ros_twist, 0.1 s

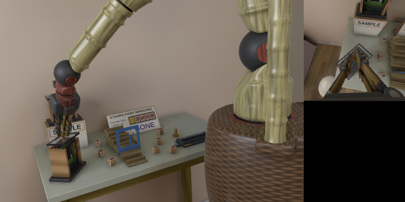R 721 149 177, 50 -23 -84, -39 -92 2, 14. Base. Camera -95 861 539, 49 -83 -26, -87 -49 -7

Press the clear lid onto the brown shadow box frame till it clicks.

twist: {linear: {x: 0.009, y: 0.005, z: -0.024}, angular: {x: 0.03, y: 0.02, z: 0.04}}
gripper: {position: 0.000}
cmd_vel: {linear: {x: 0.000, y: 0.000}, angular: {z: 0.00}}
